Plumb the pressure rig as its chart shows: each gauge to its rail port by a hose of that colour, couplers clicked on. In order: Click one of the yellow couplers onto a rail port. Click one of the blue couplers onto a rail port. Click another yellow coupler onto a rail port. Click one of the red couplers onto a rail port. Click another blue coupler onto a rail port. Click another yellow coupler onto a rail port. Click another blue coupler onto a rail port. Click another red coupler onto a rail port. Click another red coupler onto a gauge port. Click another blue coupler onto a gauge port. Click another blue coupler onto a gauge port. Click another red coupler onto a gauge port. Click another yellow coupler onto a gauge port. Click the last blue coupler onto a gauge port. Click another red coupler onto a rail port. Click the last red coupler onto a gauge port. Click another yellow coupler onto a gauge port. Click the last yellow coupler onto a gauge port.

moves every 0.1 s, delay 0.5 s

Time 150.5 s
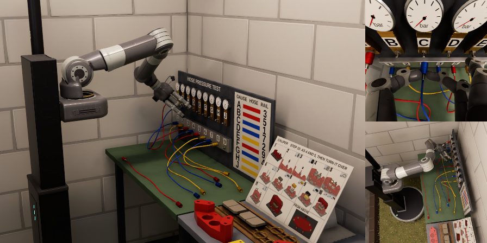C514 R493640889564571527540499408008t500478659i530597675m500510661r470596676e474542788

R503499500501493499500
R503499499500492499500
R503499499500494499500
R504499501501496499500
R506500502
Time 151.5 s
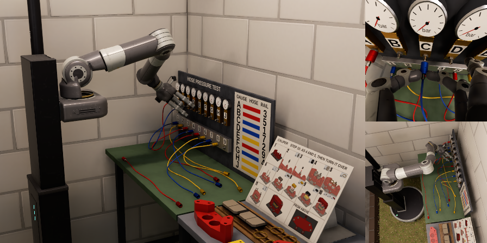C514 R495640889562570536551500414008t500478660i530595676m500510661r470595676e477543782

R516499506t500522484m500472481
R515499505
R512499504t500521486m500472481
R508500502
R505500500
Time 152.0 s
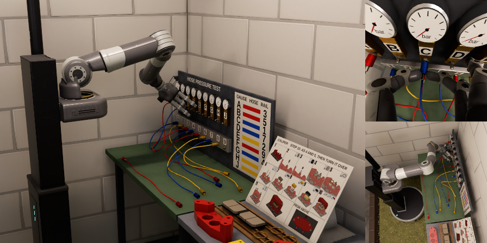C514 R498640891561570537551500414008t500478660i530595676m500509659r470595676e478544782

R504500500
hold
hold
R501500498
R498500497t500517490m500478486
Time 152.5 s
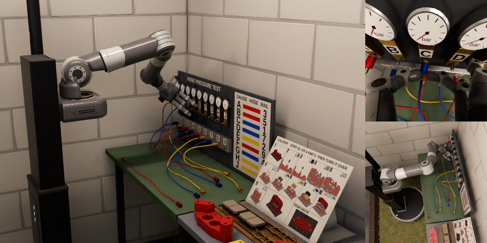C514 R499640892561570537552500414008t500478660i530595676m500509658r470595676e478544782

Rt500506497m500492496e501502499
Rt500499500m500501500
R499500498t500498499m500503499
R499499499t500497499m500504499
R498496499t500495499m500505500
R496493497500501500500t500493499i500514492m500514501r500514492
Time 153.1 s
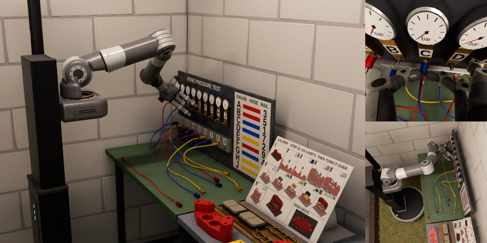C514 R499640891562570537551500414008t500477661i530595676m500508659r470595676e477544782

R491489489500502500500t500497498i500517491r500517490
R487487481500504500500t500500499i500517490m500510501r500517490
R485488471499507500500t500502499i500515490r500516489e496481492
R484491462499510500500i500513490r500513490e495480491
R485495456499512500500i500511492r500510492e493478493
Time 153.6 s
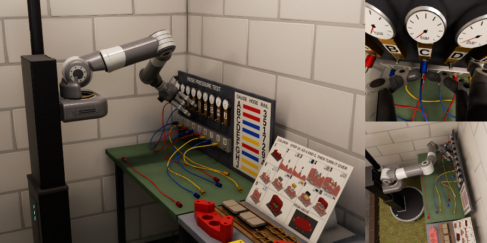C514 R499640891562570537551500414014t500475660i530595676m500511659r470595676e478544782

R486498453498514500500e493479495
R490502452498515500500e493482497
R494507452498516500500i500501499r500501499e494486498
R499512453498517501500e495491500
R503515454498518501500e497495501
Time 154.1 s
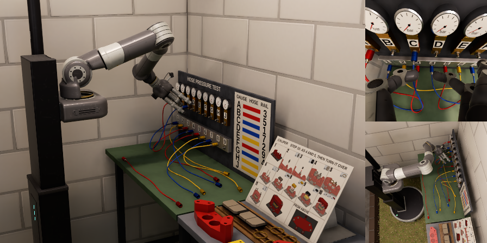C514 R493634880564570532544500410028t500472658i530616664m500524660r470617664e476534777

R505517455498518501500e499499501
R507519455498518501500e501502500
R508520455498518501500r500502498e502504499
R508520455498518500500e504506497
R509520456498518500500e505507496
